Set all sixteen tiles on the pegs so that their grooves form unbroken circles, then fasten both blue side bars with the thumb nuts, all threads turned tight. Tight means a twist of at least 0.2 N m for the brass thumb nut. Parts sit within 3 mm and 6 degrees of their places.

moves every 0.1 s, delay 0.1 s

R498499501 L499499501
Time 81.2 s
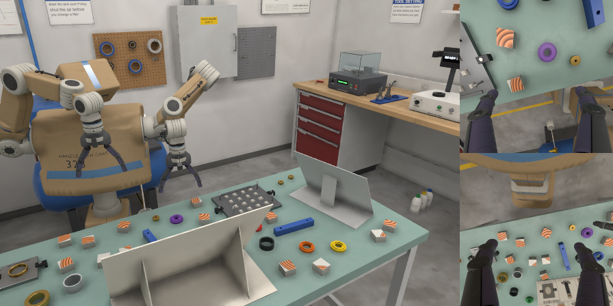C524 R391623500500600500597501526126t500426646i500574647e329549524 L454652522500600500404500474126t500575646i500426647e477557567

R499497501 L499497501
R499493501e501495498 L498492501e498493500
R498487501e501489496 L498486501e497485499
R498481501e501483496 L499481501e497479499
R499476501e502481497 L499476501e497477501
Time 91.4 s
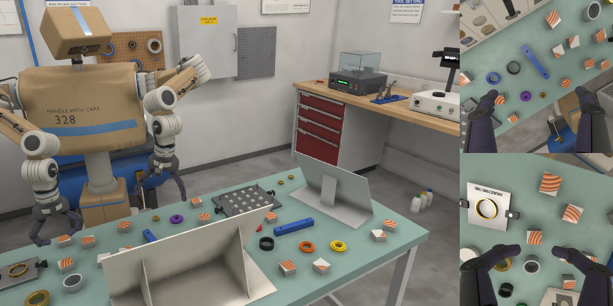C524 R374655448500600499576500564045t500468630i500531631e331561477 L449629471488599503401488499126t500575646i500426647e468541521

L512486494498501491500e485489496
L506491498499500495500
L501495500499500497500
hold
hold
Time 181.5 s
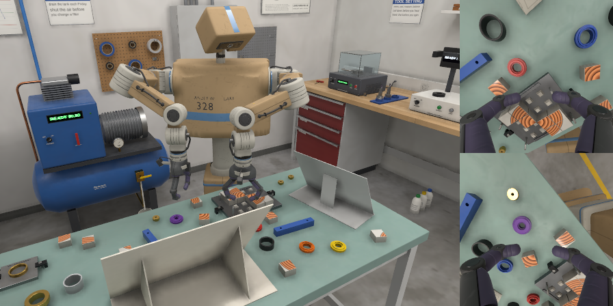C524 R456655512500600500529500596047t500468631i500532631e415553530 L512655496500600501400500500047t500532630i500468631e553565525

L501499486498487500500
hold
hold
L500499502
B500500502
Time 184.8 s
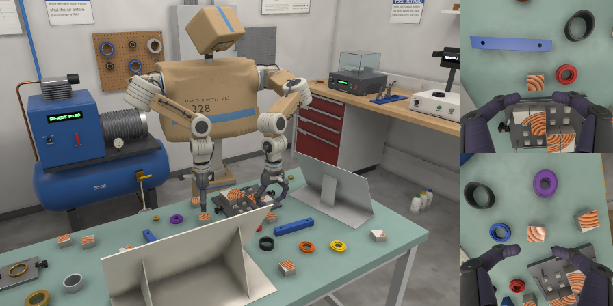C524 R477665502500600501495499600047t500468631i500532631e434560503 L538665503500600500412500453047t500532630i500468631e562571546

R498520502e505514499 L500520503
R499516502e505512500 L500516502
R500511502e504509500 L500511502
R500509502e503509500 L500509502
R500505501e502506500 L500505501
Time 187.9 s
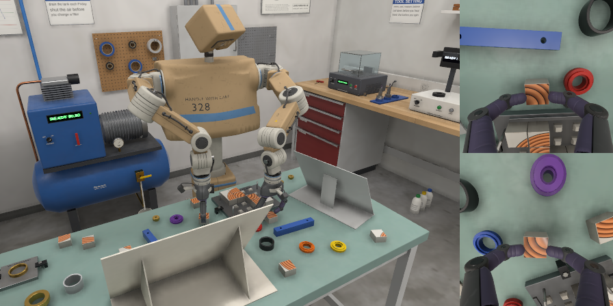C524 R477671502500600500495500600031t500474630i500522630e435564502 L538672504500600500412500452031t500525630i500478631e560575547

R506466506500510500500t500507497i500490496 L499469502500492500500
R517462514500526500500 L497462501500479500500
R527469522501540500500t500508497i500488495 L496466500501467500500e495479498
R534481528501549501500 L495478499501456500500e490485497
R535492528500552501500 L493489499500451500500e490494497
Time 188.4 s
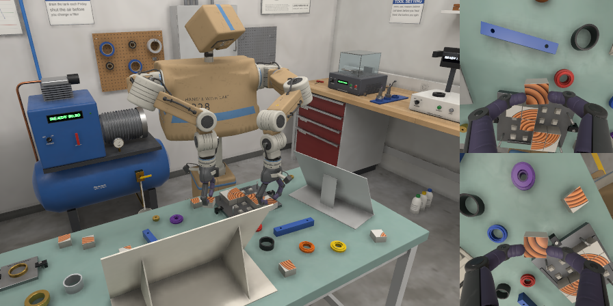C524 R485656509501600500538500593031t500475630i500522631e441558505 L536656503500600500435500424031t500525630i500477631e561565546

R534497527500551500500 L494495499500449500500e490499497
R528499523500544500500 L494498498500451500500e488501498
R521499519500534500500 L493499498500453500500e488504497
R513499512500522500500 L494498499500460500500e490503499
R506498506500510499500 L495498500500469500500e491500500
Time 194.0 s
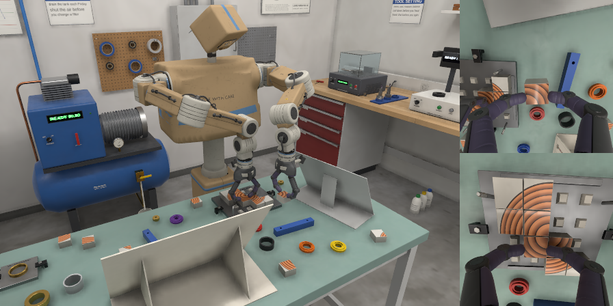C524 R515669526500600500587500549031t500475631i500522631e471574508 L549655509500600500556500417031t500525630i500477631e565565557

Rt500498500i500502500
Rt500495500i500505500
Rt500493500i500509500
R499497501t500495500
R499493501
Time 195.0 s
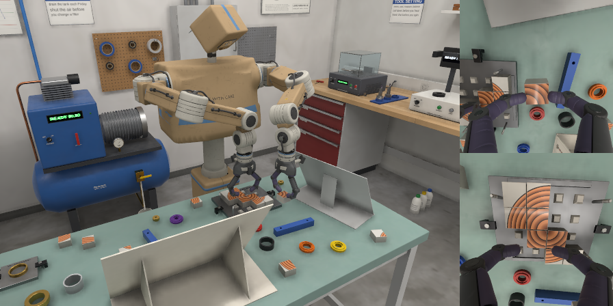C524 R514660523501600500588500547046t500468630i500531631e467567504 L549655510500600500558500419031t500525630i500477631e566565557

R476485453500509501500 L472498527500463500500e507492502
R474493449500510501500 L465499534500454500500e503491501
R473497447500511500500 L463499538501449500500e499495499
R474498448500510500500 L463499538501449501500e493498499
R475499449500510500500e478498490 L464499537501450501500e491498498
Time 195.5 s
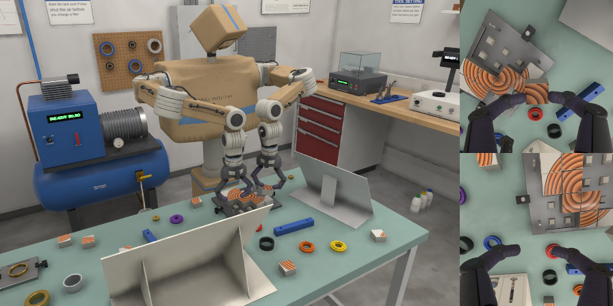C524 R500655493500600500596500529046t500468630i500531631e451563494 L530655527500600499600500492031t500525630i500477631e567562558

R477499455499509500500 L468499533501455501500e487501497
R482497463499507500500 L474497526500464501500e487497497
R487499475499505501500 L481499520500473500500e490497497
R494499487499503501500 L490499512501485500500e495499498
Le500501499
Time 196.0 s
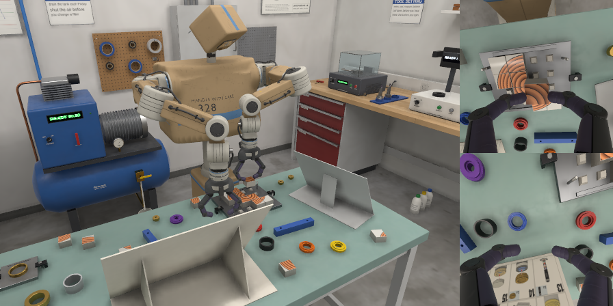C524 R492655476500600500598500518046t500468630i500531631e446562492 L518655539501600499588500547031t500525630i500477631e562561556

hold
R500498502
hold
hold
hold
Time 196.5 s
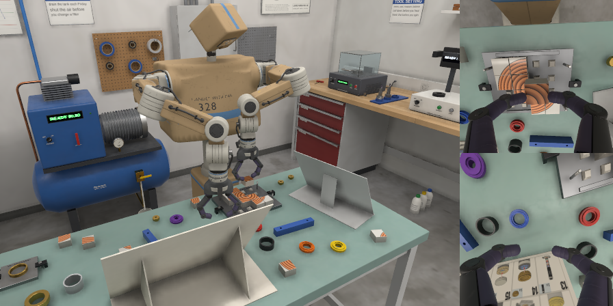C524 R492655475500600500598500518046t500468630i500531631e446562492 L518655539500600500588500548031t500525630i500477631e561561556

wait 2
R501499502 L501499501
hold
R501498503
hold
R500498502
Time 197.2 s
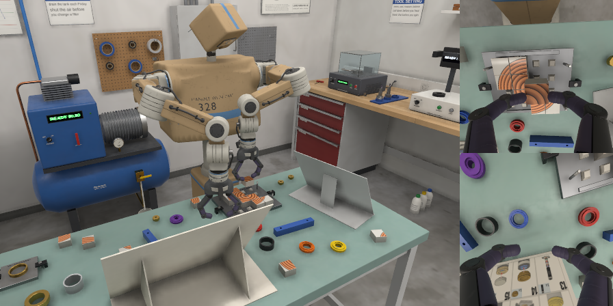C524 R492655476500600500598500518046t500468630i500531631e446562492 L518655539500600500588500548031t500525630i500477631e562561556

L500500502
L501506502
L501512503
L501514503
L501514503
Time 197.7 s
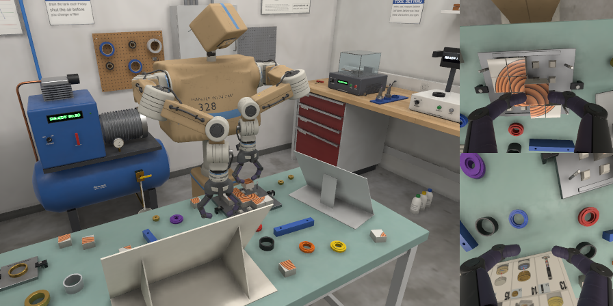C524 R492655476500600500598500518046t500468630i500531631e446562492 L518660539500600500588500548031t500525630i500477631e561565556

L500513502
L500513502
L500512500
L500510498
L499508499
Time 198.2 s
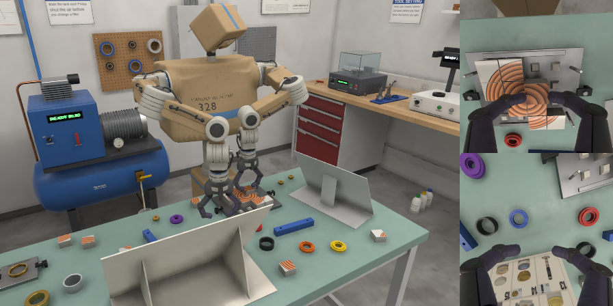C524 R492655476500600500598500518046t500468630i500531631e446562492 L518667539500600500588500548031t500525630i500477631e560570556

L499506500
L500504501
L501502501
hold
hold
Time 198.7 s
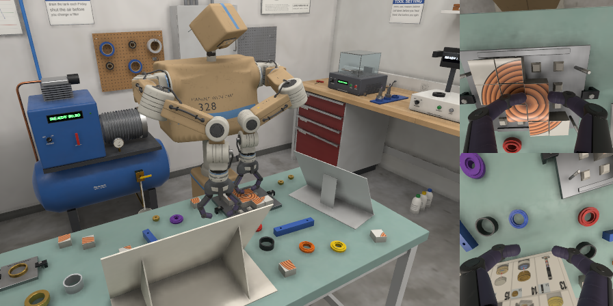C524 R492655476500600500598500518046t500468630i500531631e446562492 L518670538500600500588500548031t500525630i500477631e560572556

L500499502
hold
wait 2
R494499491500502500500 L500498501t500496498i500506497
R489499481500504500500 Lt500500499i500501500
R488498479500505499500 L500498501t500502500i500498500
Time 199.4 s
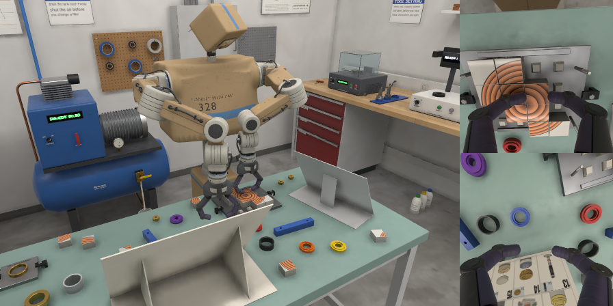C524 R490655471500600500599500515046t500468630i500531631e445562492 L518670538500600500588500548031t500525630i500477631e560572556

R490498482500504499500 Lt500505500i500495500
R494499491 Lt500507500i500491500
L501498502t500505500
R500498502 L501494502t500502500
L501489502
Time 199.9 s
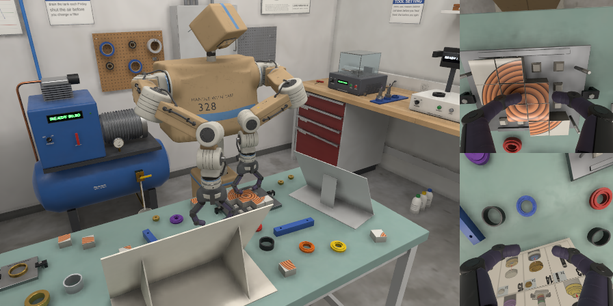C524 R488655466501600500599499511046t500468630i500531631e444563492 L518669538500600500588500548046t500532630i500469631e560571556

L500483501
L500478502
L502472508500505500500
L504470513500511500500e508476503
L506479518500516500500e510480504
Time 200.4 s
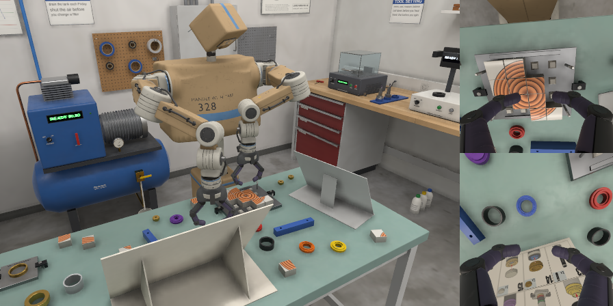C524 R488655466501600500599499511046t500468630i500531631e444563492 L519657541500600499591500541047t500532630i500468631e563562557

L506492520500518500500
L504498514501512500500
R500498501
hold
L500499501500500500500
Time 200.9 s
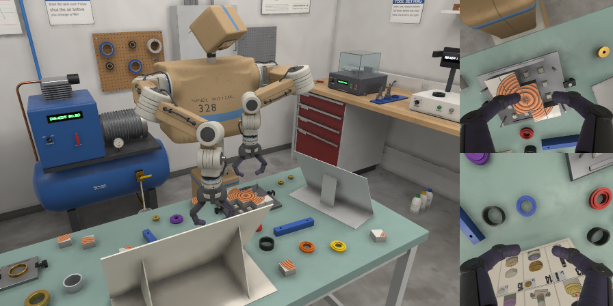C524 R488655466501600500599499511046t500468630i500531631e444563492 L520655546500600500597500525047t500532630i500468631e565560558

hold
B500497501
B499491502
B499485502
R497499501500501500500 B499478503
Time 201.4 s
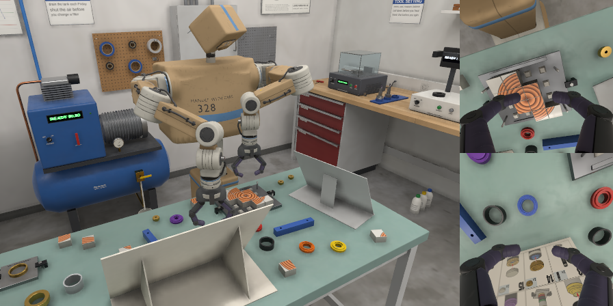C524 R484655464500600500599500512046t500468630i500531631e441563490 L517655545500600500597500525047t500532630i500468631e562560556

B498472504
R498499501500500500500 B497466504
B497460505
B497455506
B497451507
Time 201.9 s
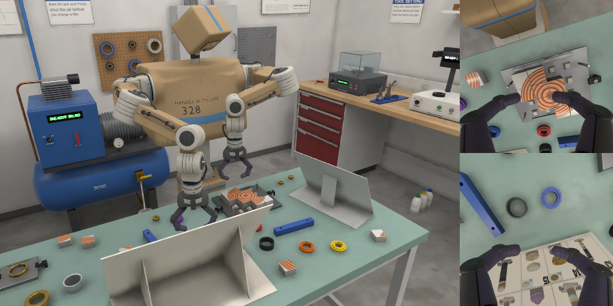C524 R470655457500600500599500513046t500468630i500531631e426563481 L501655538500600500596500527047t500532630i500468631e545560550

B497446507
B497442507
B496438508
B496436509
B496432509
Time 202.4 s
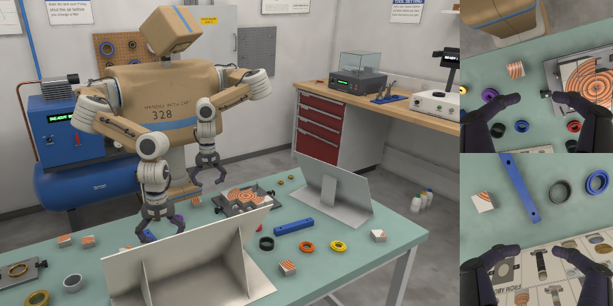C524 R445655443500600500599500516046t500468630i500531631e401563466 L474655525500600500595500530047t500532630i500468631e518560538

B496430509
B495429509
B495428509
B496429510
B496429510
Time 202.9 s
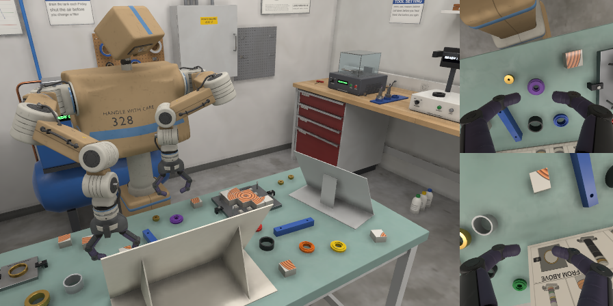C524 R416655426500600500598500519046t500468630i500531631e371563447 L442655508500600500594500533047t500532630i500468631e486560523

B495431509
B495433509
B496435508
B497439508
B497441508
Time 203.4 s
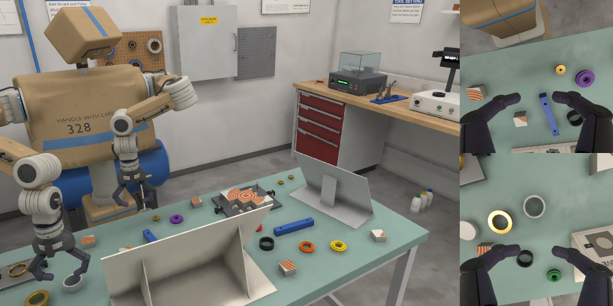C524 R390655408500600500597500523046t500468630i500531631e344563429 L413655492500600500593500536047t500532630i500468631e456560509

B496446507
B496451506
B497455506
B498461505
B498467504
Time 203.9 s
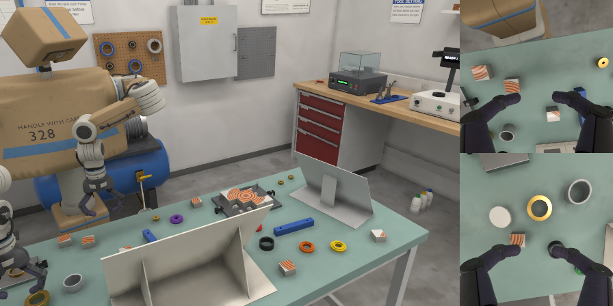C524 R371655395500600500597499525046t500468630i500531631e325563415 L392655479500600500592500538047t500532630i500468631e435560497

B498473504
B499478503
B499485502
B499492501
hold
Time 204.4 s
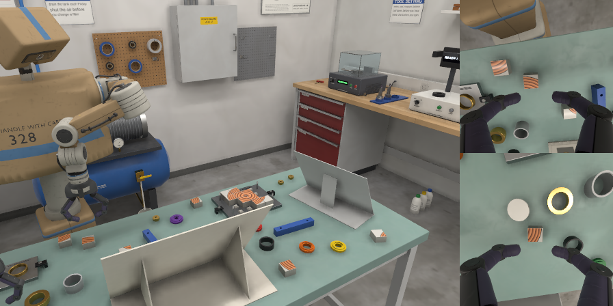C524 R363655390500600500597500526046t500468630i500531631e317563409 L384655474500600500592500539047t500532630i500468631e427560493

hold
hold
hold
hold
hold
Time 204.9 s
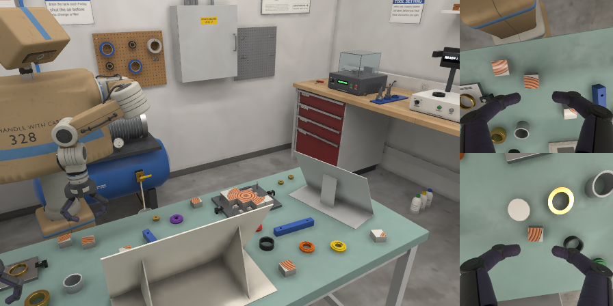C524 R364655390500600500597500526046t500468630i500531631e317563409 L384655474500600500592500539047t500532630i500468631e427560492

R500498502
hold
hold
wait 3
R499498502
R498498502
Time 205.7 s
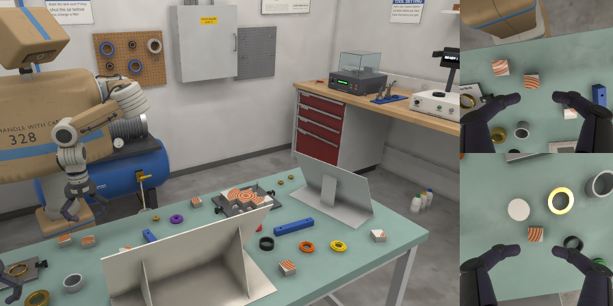C524 R364655390500600500597500526046t500468630i500531631e317563409 L384655474500600500592500539047t500532630i500468631e427560492

hold
hold
hold
R501513499500498500500 L497512498500499500500
R501526497500497500500 L494525494500498500500
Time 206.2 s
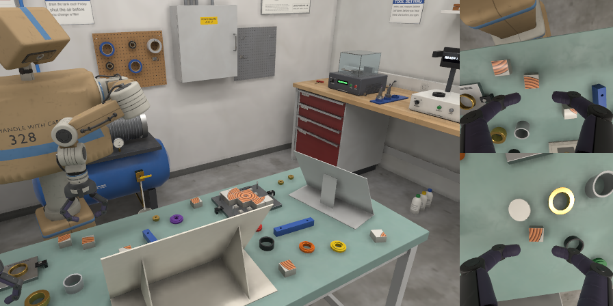C524 R364657390500600500596500527046t500468630i500531631e317564409 L383657474500600500592500540047t500532630i500468631e426561492

R501530498 L495530495
R500526499499499500500 L497527497
R500520501 L498521500
R500516502 L499516502
R500512502 L500512502
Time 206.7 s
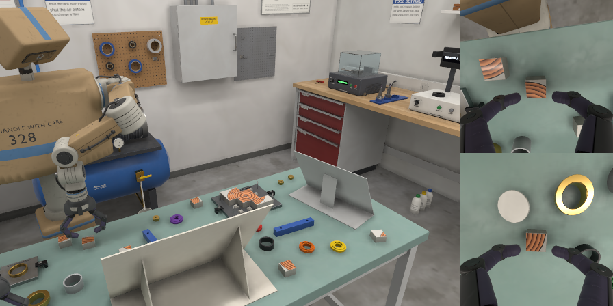C524 R364671388500600500596500529046t500468630i500531631e321574411 L382670472500600500591500541047t500532630i500468631e422572490

R499508502 L500509501
R499505502 L500506501
R500504502 L500504502
hold
hold
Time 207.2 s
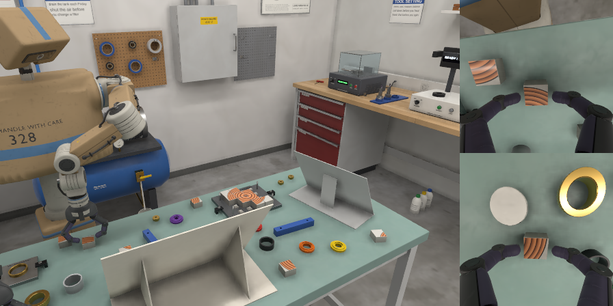C524 R364674388500600500596500529046t500468630i500531631e322577412 L382674472500600500591500541047t500532630i500468631e422574490

L500499501
R499498502
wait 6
Rt500504500i500496499 Lt500497500i500504500
hold
Rt500507501i500495500 Lt500497500i500505500
Rt500505500i500495500 Lt500494500i500506500
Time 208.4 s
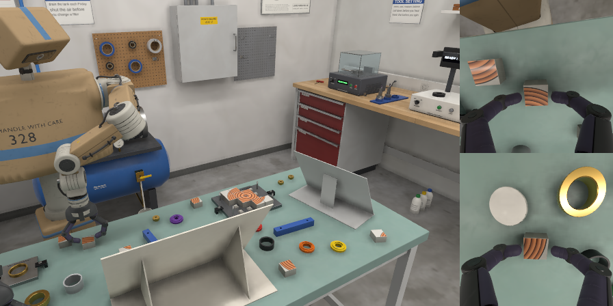C524 R364674388500600500596500529040t500471630i500528630e322577412 L382674471500600500591500541041t500529630i500472631e422575490

Rt500504500i500495500 Li500506500
Rt500498500i500495500 Lt500496500i500506500
Rt500499499i500498499 Lt500502500i500501499
Rt500502499i500496498 Lt500500499i500505498
Rt500503499 L500499501t500498498i500506497
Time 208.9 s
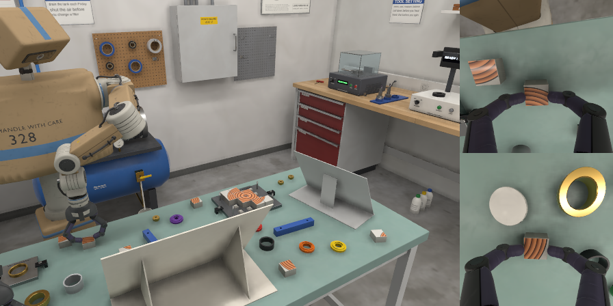C524 R364674388500600500596500529033t500473630i500524630e322577412 L382674471500600500591500541032t500526630i500477631e422574490

Rt500504499i500496499 Lt500497499i500506498
R499495502i500496499 L500496501t500496499i500506498
R499490502 L500490502t500495498i500507497
R499483502t500504499i500495499 L500480502t500494498i500508497
R500474503i500494498 L500471502i500509496e504476501
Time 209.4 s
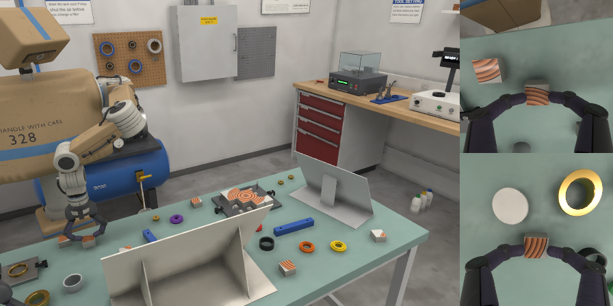C524 R364671388500600500596500529031t500475630i500523630e321574411 L382670471500600500591500541031t500526630i500478630e423572490

R501467512500493500500t500505498i500492497 L507462497500510500500t500493497i500510496e508468503
R504462526500482500500t500506498i500491497 L518453489500526500500e514461508
R507467541500471500500i500490496 L529454482500540500500t500492496i500512495e516459512
R508480553500463501500t500507497i500489496 L536463478500550500500e511464512
R509490560500458501500t500508497i500488495 L539470475500556500500e508468512
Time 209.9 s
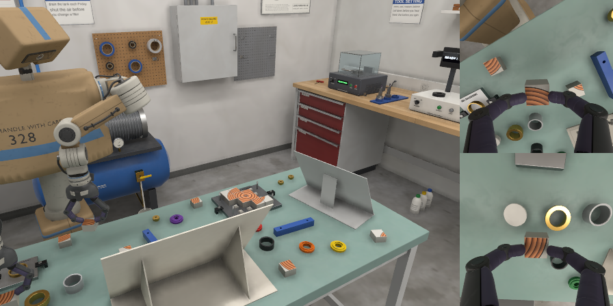C524 R367655404501600499577500564031t500475630i500523631e318561409 L393649464500600500599500487031t500526630i500478631e429552495

R510496560501457501500e519489512 L538476476500555500500
R510498562501456501500e523491515 L534480479500548499500
R510498561501457500500e524492517 L525484484500536499500
R510498562501457500500 L516489490500524499500
R510498561501457500500 L506495497499511500500
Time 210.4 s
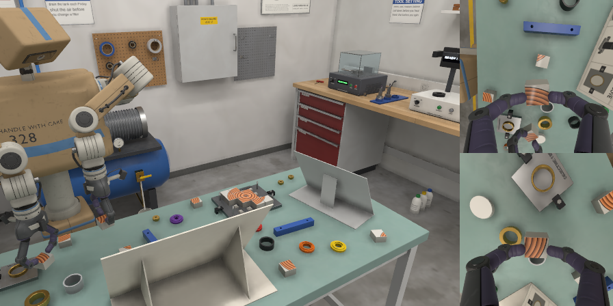C524 R372655436500600500508500600031t500476631i500523631e329556418 L408640454500600501563500423031t500526630i500478631e429542498

R509498559500458500500 L501498501
R509498556500460500500
R507499548501466500500
R505499538501473500500
R503498523500484500500
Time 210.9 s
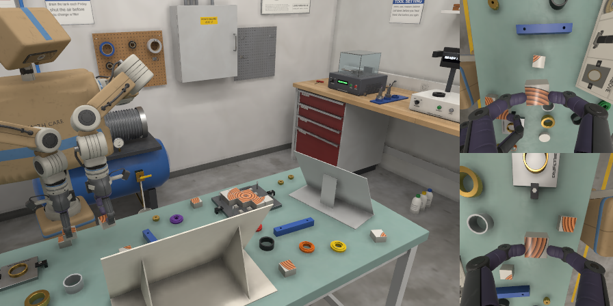C524 R376655463500600500444500583031t500476631i500523631e343555432 L409640454500600500561500421031t500526630i500478631e429542498

R501498510500493500500
hold
hold
hold
hold
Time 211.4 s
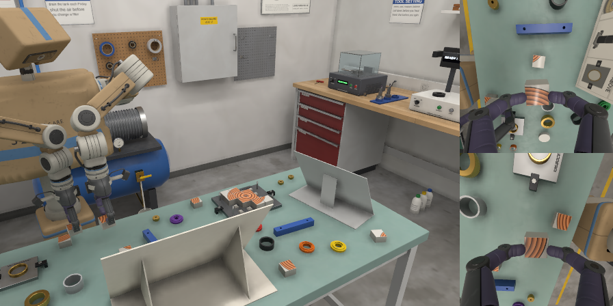C524 R376655465500600500439500579031t500476631i500523631e344555434 L409640454500600500561500421031t500526630i500478631e429542498

R499499500
L498499501
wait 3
L499498501 B500501500
B500506499
B501512498
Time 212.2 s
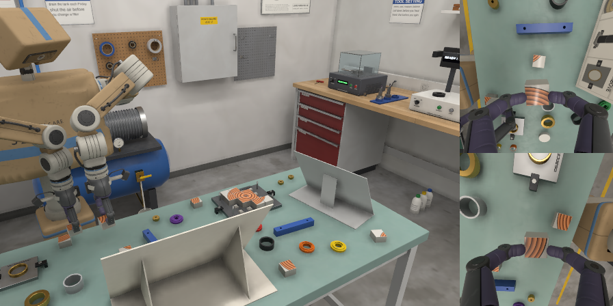C524 R376655465500600500439500579031t500476631i500523631e345555435 L409640454500600500561500421031t500526630i500478631e430542499

B501519497
B501526497
B501532496
B502538495
B502545494
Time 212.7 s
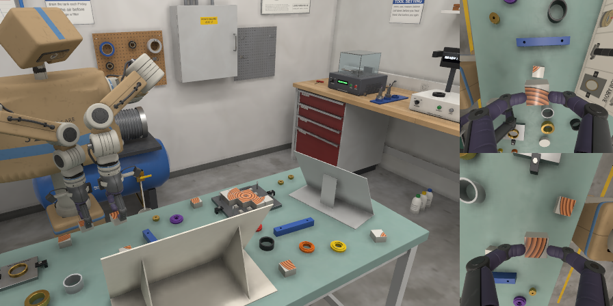C524 R386655472500600500440500580031t500476631i500523631e356555443 L419640460500600500560500420031t500526630i500478631e442542506

R500499501 B502549493
B503554493
B503559492
B503564492
R501498502 B503565492
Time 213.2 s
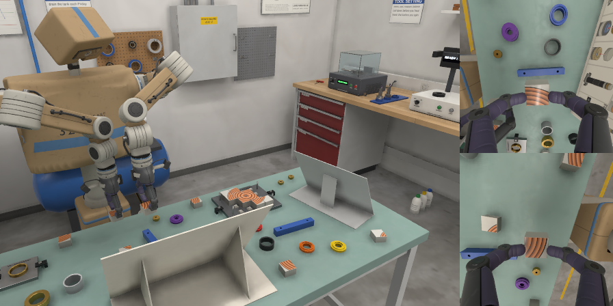C524 R409655487500600500442500582031t500476631i500523631e378555459 L441640474500600500558500419031t500526630i500478631e466542520

B503569491
B503571490
B504572490
B504575490
B503573491
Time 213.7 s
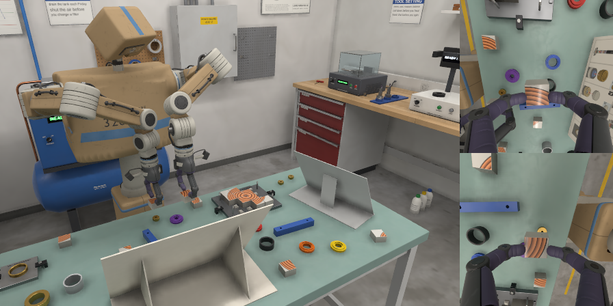C524 R439655505500600500445500584031t500476631i500523631e408555479 L471640492500600500555500417031t500526630i500478631e498542536

B503574490
B504571490
B504572490
B503569491
B503566492
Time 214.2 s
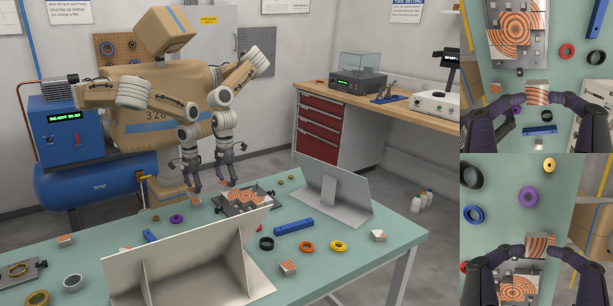C524 R471655523500600500448500585031t500476631i500523631e439555498 L503640508500600500552500415031t500526630i500478631e531542552

B503560492
B503558492
B502553493
B502548494
B502543494
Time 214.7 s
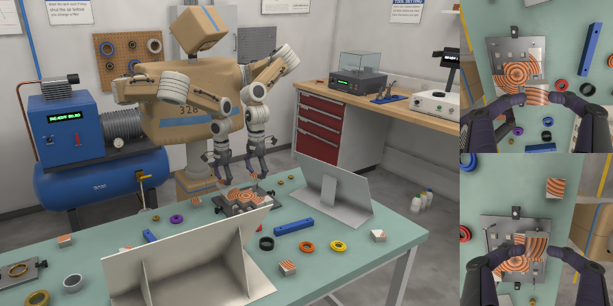C524 R497655536500600500451500587031t500476631i500523631e463555511 L528640521500600500550500413031t500526630i500478631e556542563

B502536495
B501531496
B501524497
B501517498
B501510499
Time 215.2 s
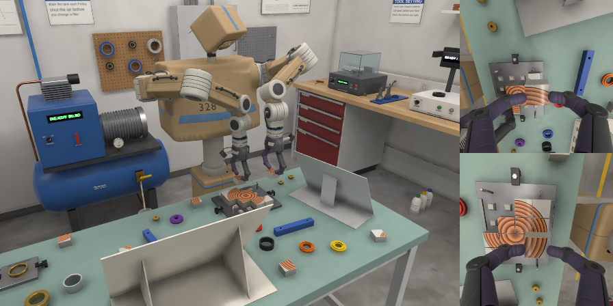C524 R512655544500600500452500588031t500476631i500523631e475555518 L542640528499600500548500412031t500526630i500478631e569542569

hold
hold
hold
hold
hold
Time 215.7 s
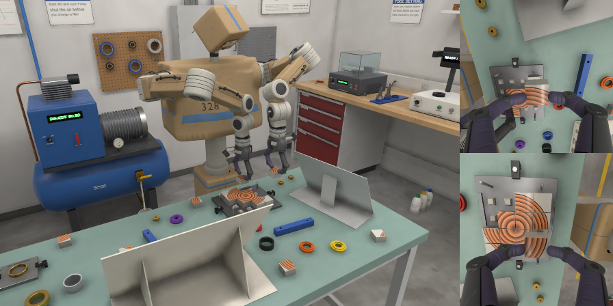C524 R513655544500600500452500588031t500476631i500523631e476555519 L543640528500600500548500412031t500526630i500478631e571542569

hold
hold
hold
hold
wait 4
R500504508
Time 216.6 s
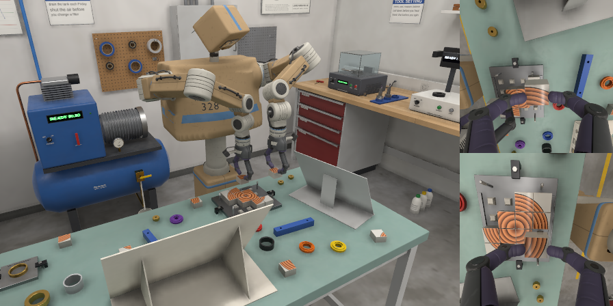C524 R513655544500600500452500588031t500476631i500523631e476555519 L544640528500600500548500412031t500526630i500478631e570542569

R500511513
R500514512
R500514506
R499511503500499500500
R499507501e499511497
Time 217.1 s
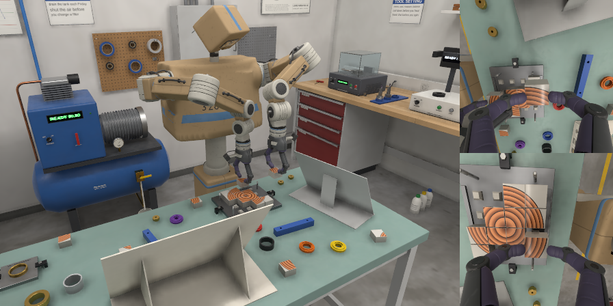C524 R513662548500600500451500587031t500476631i500523631e479561521 L544640528500600500548500412031t500526630i500478631e570542569

R499506501e498512495
R498507501e499512498
R498508499
R498509498
R498508498
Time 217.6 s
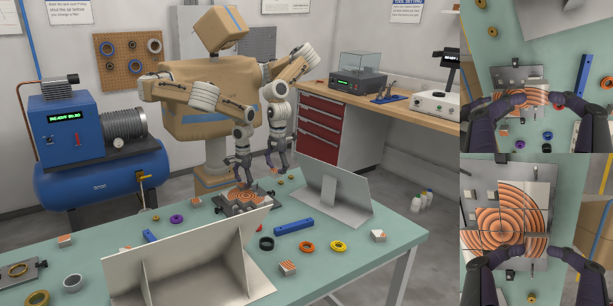C524 R513667547500600500451500587031t500476631i500523631e479566520 L544640528500600500548500412031t500526630i500478631e570542569

R499506499e498512497
R499504500e498513497
R499502501e498509498
R499500501
hold
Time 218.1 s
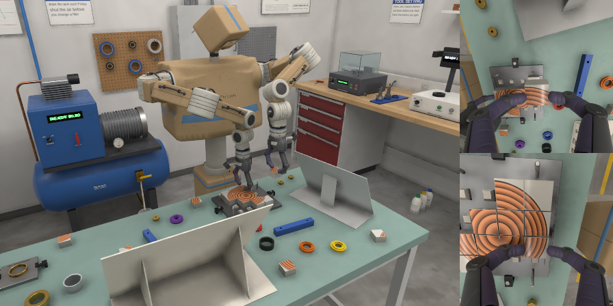C524 R513669547500600500451500587031t500476631i500523631e478571519 L544640528500600500548500412031t500526630i500478631e570542569

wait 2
Rt500504498i500494498
Rt500500499i500499500
Rt500498500i500502500
R499498501t500495500i500505500
Rt500492501i500508500
